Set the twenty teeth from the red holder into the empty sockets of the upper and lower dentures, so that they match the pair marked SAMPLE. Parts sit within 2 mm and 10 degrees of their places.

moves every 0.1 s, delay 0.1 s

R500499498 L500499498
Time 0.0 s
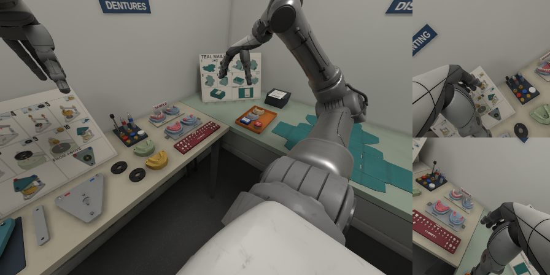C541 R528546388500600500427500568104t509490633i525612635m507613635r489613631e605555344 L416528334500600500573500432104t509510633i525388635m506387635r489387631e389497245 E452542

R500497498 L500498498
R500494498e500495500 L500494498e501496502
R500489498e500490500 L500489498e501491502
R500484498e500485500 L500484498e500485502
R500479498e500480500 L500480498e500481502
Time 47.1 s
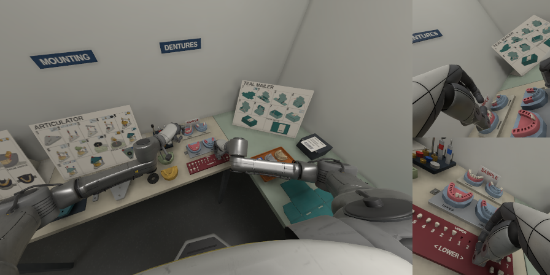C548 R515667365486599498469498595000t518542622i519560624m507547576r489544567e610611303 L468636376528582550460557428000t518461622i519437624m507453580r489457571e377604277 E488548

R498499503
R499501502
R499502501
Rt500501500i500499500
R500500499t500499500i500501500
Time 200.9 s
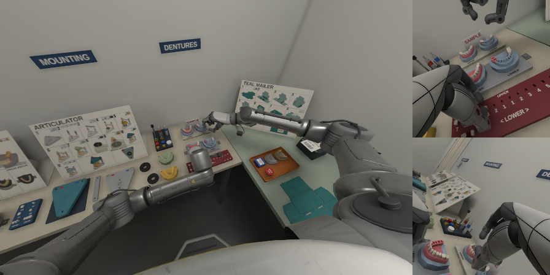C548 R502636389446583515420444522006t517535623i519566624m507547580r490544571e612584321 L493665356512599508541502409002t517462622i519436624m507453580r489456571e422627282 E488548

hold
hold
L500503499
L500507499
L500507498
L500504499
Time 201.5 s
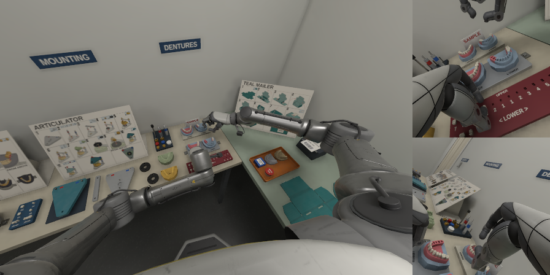C548 R502636389446583515420444522006t517535623i519566624m507547580r490544571e612584321 L493667356512599507541502409002t517462622i519436624m507453580r489456571e423628281 E488548

L499502499
L499502499
hold
hold
Lt500498500i500502500
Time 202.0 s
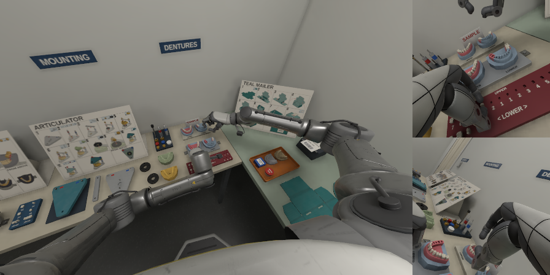C548 R502636389446583515420444522006t517535623i519566624m507547580r490544571e612584321 L493668356512599508541502409002t518462622i519436624m507453580r489456571e423628281 E488548

Lt501495500i501505500
hold
Lt501495500i500505500
Lt500499500i499500500
Lt500498499i500501499m500500498r500500499
R499499499 Lm500500497r500500497
Lt500498499i500503499
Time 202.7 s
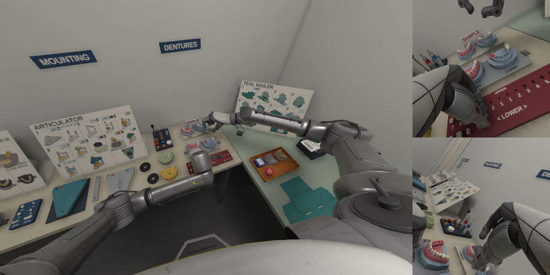C548 R502636389446583515420444522006t517535623i519566624m507547580r490544571e611584321 L493669356512599508541502409000t518458622i519440623m507453578r489456570e423628281 E488548

Lm500500498r500500498
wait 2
L499499499
L499498499
L500497499
L500496499
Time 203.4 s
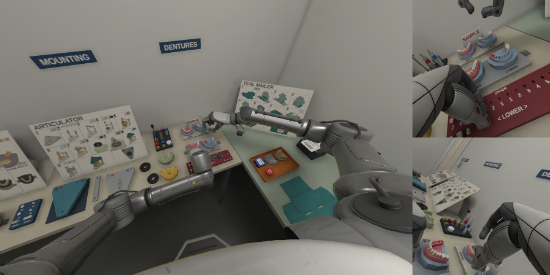C548 R502636389446583515420444522006t517535623i519566624m507547580r490544571e611584321 L493668356512599507541502409000t518458622i519440623m507453576r489456568e423628281 E488548

L500495499
L499496499m500500499r500500499
Lt500498500
hold
hold
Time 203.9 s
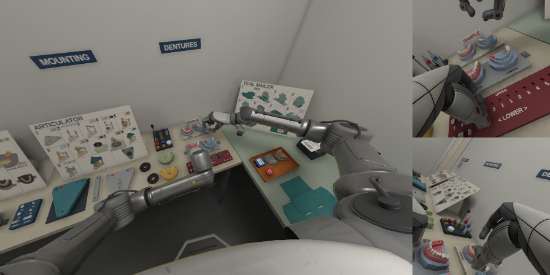C548 R502636389446583515420444522006t517535623i519566624m507547580r490544571e611584321 L493667356512599508541502409000t518457622i519441623m507453576r489456567e423628281 E488548

Li500501500
Lt500498499
L499500499
L499501499
L499503499
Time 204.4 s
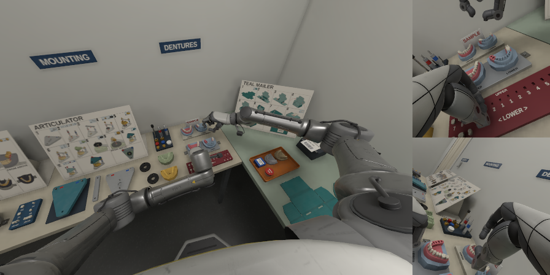C548 R502636389446583515420444522006t517535623i519566624m507547580r490544571e611584321 L493667356512599508541502409000t518457622i519441623m507453575r489456567e423628281 E488548

Lt500499500
L499503499t500499500i500501500
Lt500500499i500500499
Lt500501500i500499500
hold
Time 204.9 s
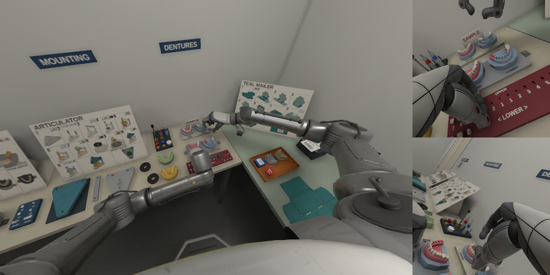C548 R502636389446583515420444522006t517535623i519566624m507547580r490544571e611584321 L493668356512599508541502409000t518458622i519441623m507453575r489456567e423628281 E488548

Lt500501500i500498500
Lt499503500i499496500
Lt499504500
L500498499t500503500
L500495499m500500502r500500502
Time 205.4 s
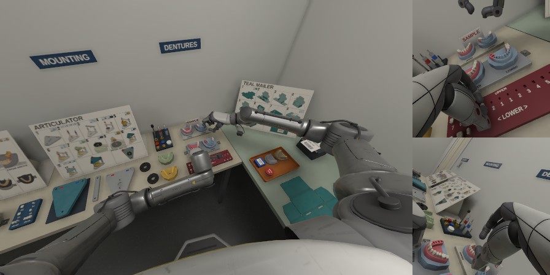C548 R502636389446583515420444522006t517535623i519566624m507547580r490544571e611584321 L493668356512599507541502409001t518462622i519437623m507453575r489456567e423628281 E488548

L500493499r500500503e499496505
L499494499m500500502r500500503
Lm500500502r500500502
Lm500500502
Lm500500502r500500501
Lm500499502
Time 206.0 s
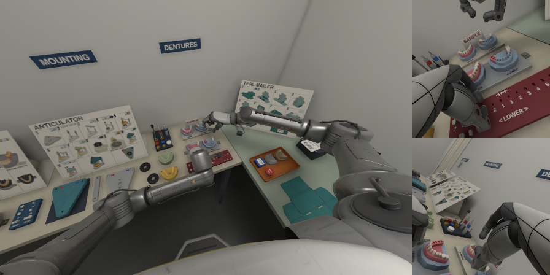C548 R502636389446583515420444522006t517535623i519566624m507547580r490544571e611584321 L493666356512599508541502409001t518462622i519436623m507454579r489456571e422627282 E488548

L500501498i500500501
L500502498
L499503499
L499503499
L499503499
L500502499
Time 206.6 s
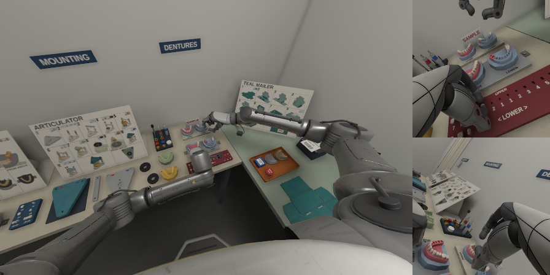C548 R502636389446583515420444522006t517535623i519566624m507547580r490544571e611584321 L493668356512599507541502409002t518462622i519436624m507453580r489456571e423628281 E488548

hold
hold
Lt500499501i500502500
Lt500496501i500505500
Lt501496500
Lt501495500i501505500
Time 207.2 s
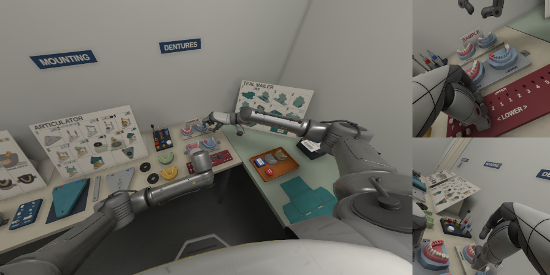C548 R502636389446583515420444522006t517535623i519566624m507547580r490544571e611585321 L493668356512599508541502409000t518459623i519439624m507453580r489456571e423628281 E488548

Lt500499500i500501500
Lt500498499i500502499m500500499r500500499
Lm500500497r500500498
Lt500497499i500503499r500500497
Lm500500497
hold
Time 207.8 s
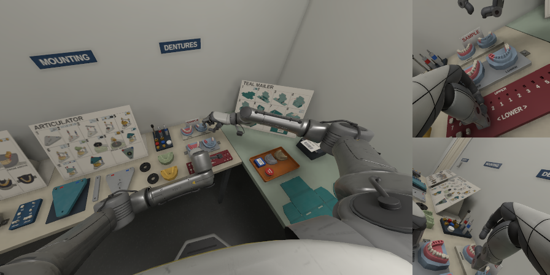C548 R502636389446583515420444522006t517535623i519566624m507547580r490544571e611584321 L493668356512599508541502409000t518458622i519441624m507453577r489456568e423628281 E488548

hold
L499499498
L499498498
L499497499
L499497499m500500499r500499499
L500496499
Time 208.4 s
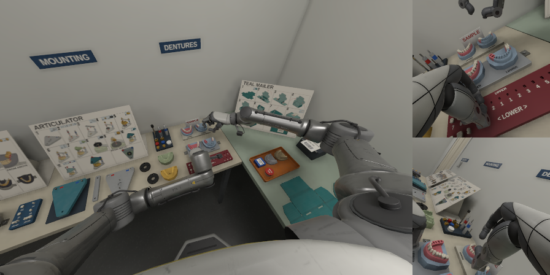C548 R502636389446583515420444522006t517535623i519566624m507547580r490544571e611584321 L493668356512599507541502409000t518458622i519441624m507453576r489456568e423628281 E488548

L500496499
hold
L499498499
hold
hold
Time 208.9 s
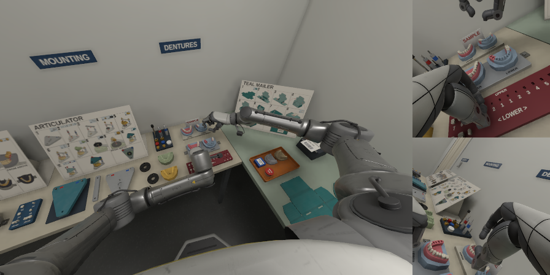C548 R502636389446583515420444522006t517535623i519566624m507547580r490544571e611584321 L493667356512599508541502409000t518458622i519441624m507453575r489455567e423628282 E488548

L499498500
L498497501
L498498503
L497499503
L498501502
L499503500i500502499
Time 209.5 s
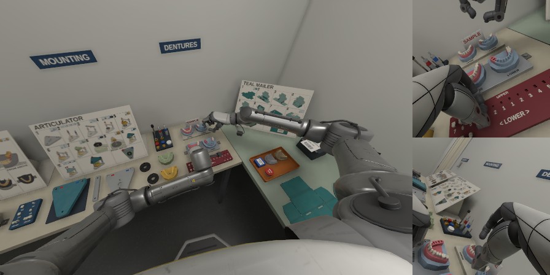C548 R502636389446583515420444522006t517535623i519566624m507547580r490544571e611584321 L493667357512599507541502409000t518458622i519441624m507453575r489455567e422627282 E488548

Lt500499500i500501500
Lt500501500i500499500
hold
L499501499t500501500i500499500
Lt500501500i500499500
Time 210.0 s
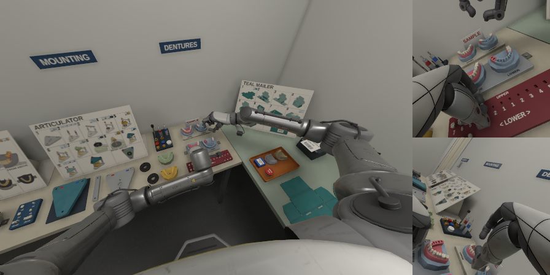C548 R502636389446583515420444522006t517535623i519566624m507547580r490544571e611584321 L493667357512599508541502409000t518459622i519440624m507453575r489455567e423627282 E488548

Lt499503500i499497500
Lt499504500i499497500
Lt500503500m500500501
Lt500501500i500499500m500500502r500501502
Lr500501503
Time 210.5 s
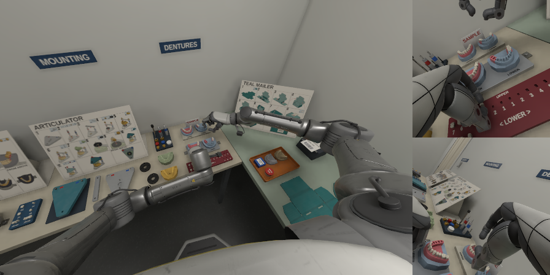C548 R502636389446583515420444522006t517535623i519566624m507547580r490544571e611584321 L493668357512599508541502409003t517463622i519436624m507453576r489456568e423628282 E488548

Lm499500502r500501503
Lt500498500i500502500m499500503r500500502
Lt501495500i501506500
Lt501495500m500500502
Lt501495500i501506500
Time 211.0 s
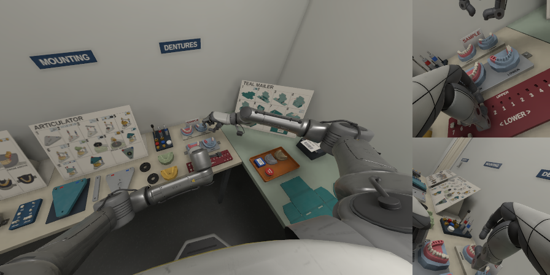C548 R502636389446583515420444522006t517535623i519566624m507547580r490544571e611584321 L493668357512599508541502409000t518459623i519440625m506453579r489456571e423628282 E488548

Lt500499500i500502499
Lt500498499i500503498m500500499r500500499
Lm500500497r500500497
hold
L499498499m500500497r500500498
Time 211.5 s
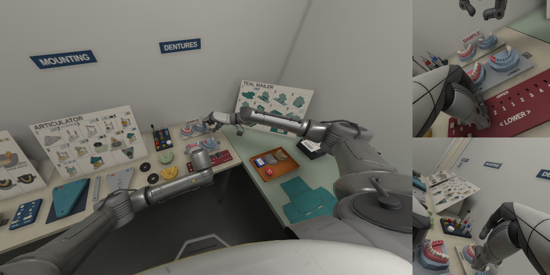C548 R502636389446583515420444522006t517535623i519566624m507547580r490544571e611584321 L493668357512599508541502409000t518459623i519441624m507453577r489456568e423627282 E488548

L499496499
L499494499
hold
hold
hold
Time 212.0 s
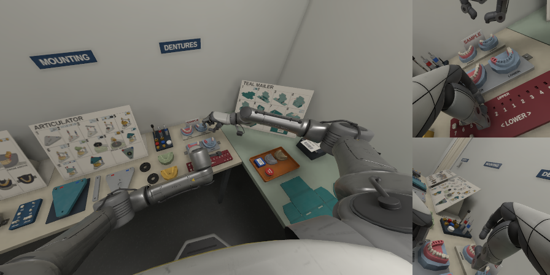C548 R502636389446583515420444522006t517535623i519566624m507547580r490544571e611584321 L492666357512599508541502409000t518459623i519441624m507453576r489456568e422627282 E488548

L500501498
L500503498
hold
L499501499i500501499r500500499
Lt500499500r500500499
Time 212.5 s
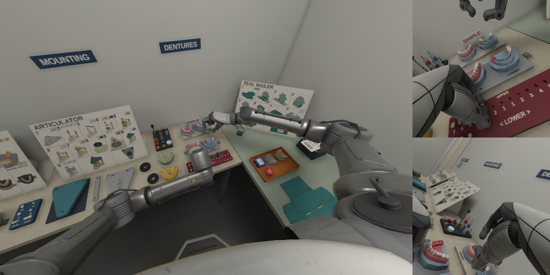C548 R502636389446583515420444522006t517535623i519566624m507547580r490544571e611584321 L493667357512599508541502409000t518459623i519441624m507453576r489456568e423628282 E488548

Lt500501500i500499500r500500501
Lr500500501
Lt500501500i500499500
Lt500502500i500499500
Lt499503500i499497500
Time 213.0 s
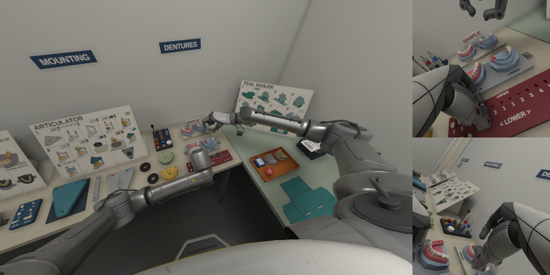C548 R502636389446583515420444522006t517535623i519566624m507547580r490544571e611584321 L492667357512599508541502409000t518461623i519439624m507453576r489456568e423628282 E488548

hold
Lt500501500m500500502r500500501
Li500499500r500500502
Lm500500502r500500503
Lm500500502
Lm500500502
Lm500500502
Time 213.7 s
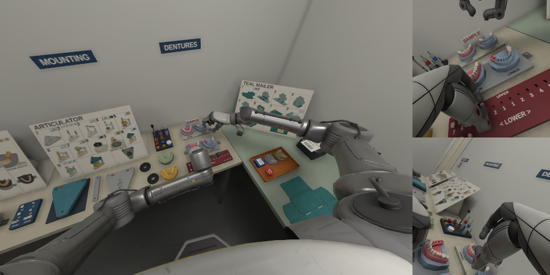C548 R502636389446583515420444522006t517535623i519566624m507547580r490544571e611584321 L492667357512599508541502409002t517463623i519436624m507454579r489456571e423628282 E488548

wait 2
L500500499
L500501498t500497500i500502500
Lt501494500i501506500
hold
Lt501494500i501506500
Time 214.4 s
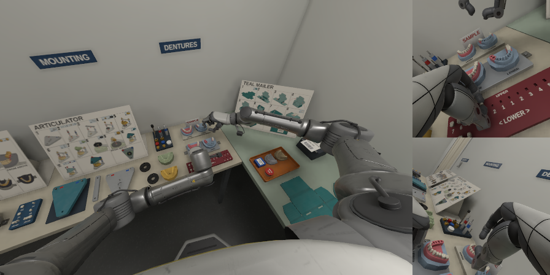C548 R502636389446583515420444522006t517535623i519566624m507547580r490544571e611584321 L493668357512599508541502409000t518459623i519439625m507454580r489456571e423628282 E488548

Lt500497499i500503498
Lm500499498r500500498
Lm500500497r500500497
Lm500500497r500500497
Lm500500498
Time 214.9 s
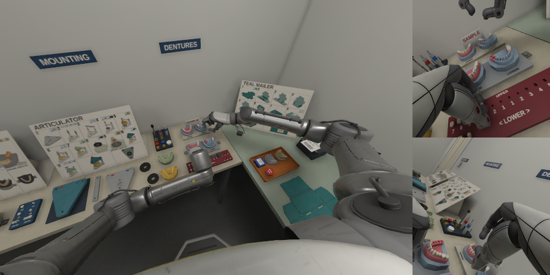C548 R502636389446583515420444522006t517535623i519566624m507547580r490544571e611584321 L493668357512599508541502409000t518459623i519440624m507453577r489456568e423628282 E488548

hold
L500497499
L500496499
L499495499
L499496499
Le499497504
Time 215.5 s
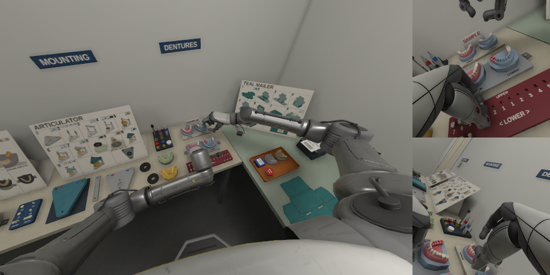C548 R502636389446583515420444522006t517535623i519566624m507547580r490544571e611584321 L493667357512599508541502409000t518459623i519440624m507453576r489456568e423628282 E488548

hold
hold
L499494499
L498487500500502500500
L495481505500511500500
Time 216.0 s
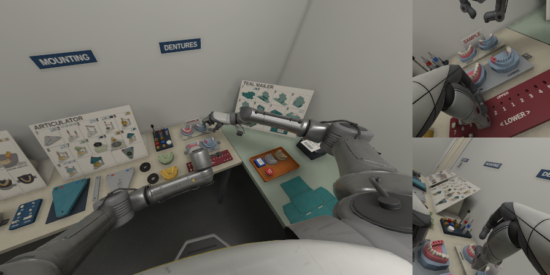C548 R502636389446583515420444522006t517535623i519566624m507547580r490544571e611584321 L493665357512599507541502409000t518459623i519440624m507453576r489456568e422627283 E488548

L490478511500522500500
L484481517500531500500e456471516
L480487522500535499500e452464517
L479493524499537499500
L480496523500537499500
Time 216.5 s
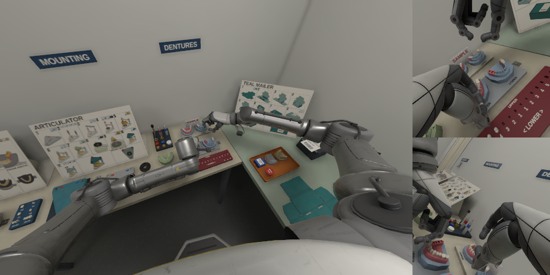C548 R502636389446583515420445522006t517535623i519566624m507547580r490544571e612584321 L487657365513599501495502400000t518459623i519440624m507453576r489456568e402612291 E488548

L483497520500535499500
L486498515500530498500
L491502509500519498500
L495506503
hold
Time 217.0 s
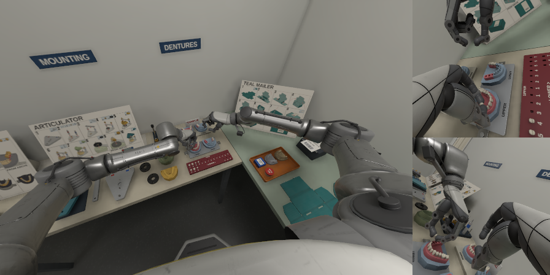C548 R502636389446583515420444522006t517535623i519566624m507547580r490544571e612584321 L480658373513599494448501415000t518459623i519440624m507453576r489456568e394598296 E488548

hold
hold
L500503499501501500500
L500506500
L500506500
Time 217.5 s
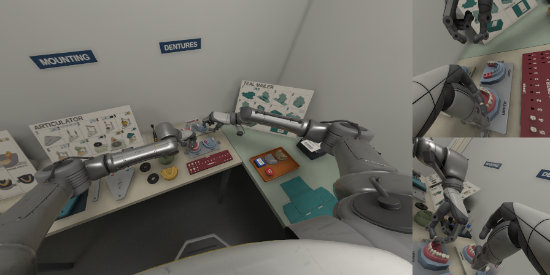C548 R502636389446583515420444522006t517535623i519566624m507547580r490544571e612584321 L480660373513599494447502415000t518459623i519440624m507453576r489456568e394599296 E488548

L499504499
L499503498
L499502498
hold
hold
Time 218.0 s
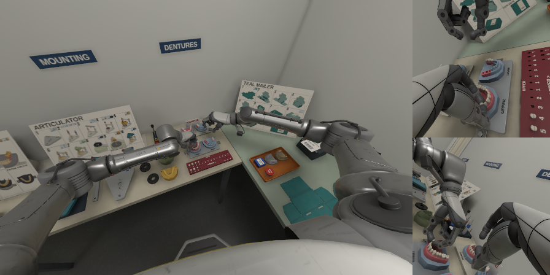C548 R502636389446583515420444522006t517535623i519566624m507547580r490544571e612584321 L480661374513599495447502415000t518458623i519440624m507453576r489456568e395600296 E488548

Lt500499499i500501499
Lt500500501i500500501
Lt500501500i500499500
hold
Lt500502500i500498500
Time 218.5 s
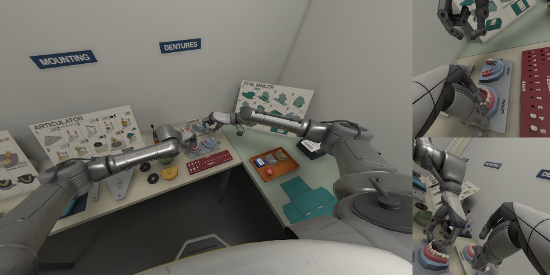C548 R502636389446583515420444522006t517535623i519566624m507547580r490544571e612584321 L480661374513599495447502415000t518459623i519439624m507453576r489456568e395600296 E488548

hold
Lt499504500i499496500
hold
Lt499504501i499496501
Li500500501m500500501r500500501
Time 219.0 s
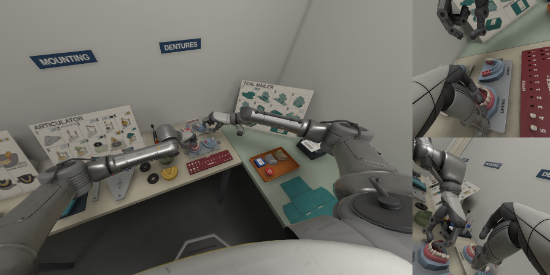C548 R502636389446583515420444522006t517535623i519566624m507547580r490544571e612584321 L480662374513599494447502415002t518463622i519435624m507453576r489456568e395600296 E488548

Lt500499500i500501500m500500502r500500502
Lr500500503
Lm500500502
Li500501500m500500502
hold
L499496499
L500491499500499500500
L502488495500493500500t500501500i500499500
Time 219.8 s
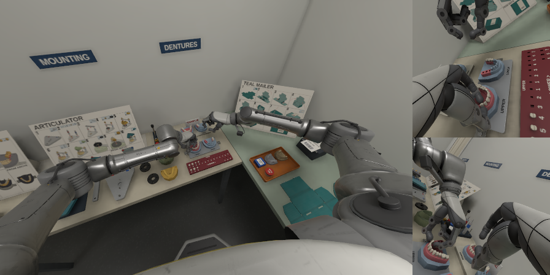C548 R502636389446583515420444522006t517535623i519566624m507547580r490544571e612584321 L480661374513599495447502415002t518462623i519436624m507453579r489456571e394600296 E488548

L504487488500483500500e504513493
L508490480500474500500
L511494473500467500500
L513499470500464500500
L514504469500462500500
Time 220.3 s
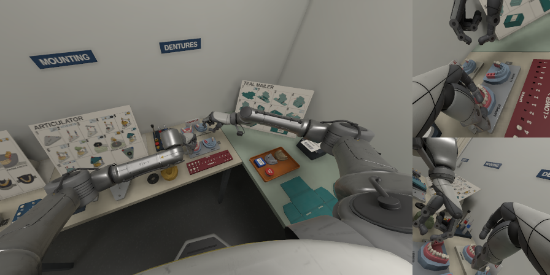C548 R502636389446583515420444522006t517535623i519566624m507547580r490544571e612584321 L484656365515599500486502401003t517463623i519435624m507453580r489456571e401614288 E488548

L513510472500464501500e542534485
L511517476500467501500e542528487
L508519483500475501500e534520489
L504516490500487501500
L501511496500496501500
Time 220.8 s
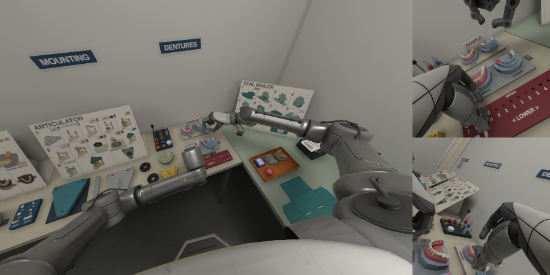C548 R502636389446583515420444522006t517535623i519566624m507547580r490544571e611585321 L489663354513599507540501408003t517463623i519435624m507453580r489456571e418627280 E488548

hold
hold
hold
L500502499
L500506499500499500500
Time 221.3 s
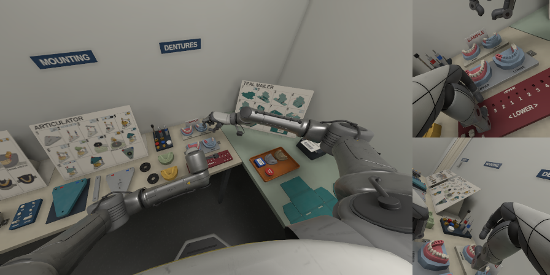C548 R502636389446583515420444522006t517535623i519566624m507547580r490544571e611585321 L489666354512599507541502409003t517463623i519435624m507453580r489456571e418628280 E488548

L499507499
L499505499
L499503498
hold
L499501499
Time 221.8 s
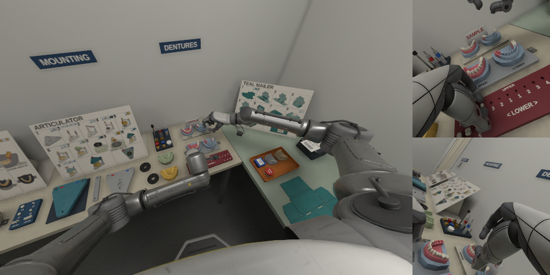C548 R502636389446583515420444522006t517535623i519566624m507547580r490544571e611585321 L489669354512599508542502409003t517463622i519435624m507453580r489456571e419629279 E488548

Lt500498500i500502500
Lt501495500i501505500
hold
Lt501495500i500505500
Lt500498499i499501499
Lt500498499i500501499m500500499r500500499
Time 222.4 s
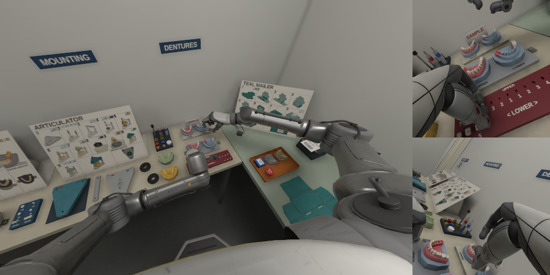C548 R502636389446583515420444522006t517535623i519566624m507547580r490544571e611585321 L489669354512599508542502409000t518460623i519439624m507453580r489456571e419629279 E488548

Lm500500497r500500497
hold
Lr500500498
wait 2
L500499499
L500498499
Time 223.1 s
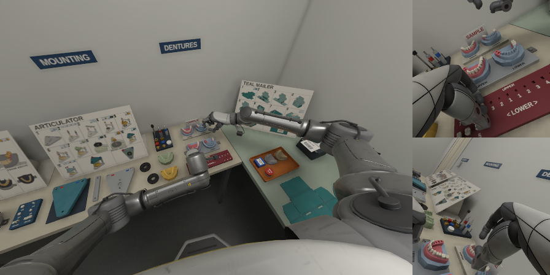C548 R502636389446583515420444522006t517535623i519566624m507547580r490544571e611585321 L489669354512599508542502409000t518460622i519439623m507453577r489456568e419629279 E488548

L499497499
L499496499m500500499r500500499
L499495498
L500496498
L500497499
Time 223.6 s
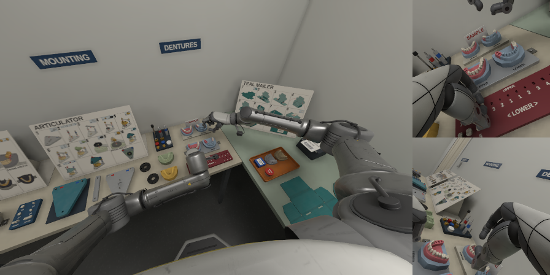C548 R502636389446583515420444522006t517535623i519566624m507547580r490544571e611585321 L489667354512599508542502409000t518460622i519439623m507453576r489456567e419629279 E488548

hold
L499499499
hold
L499498499
L499494499
L499488499500502500500
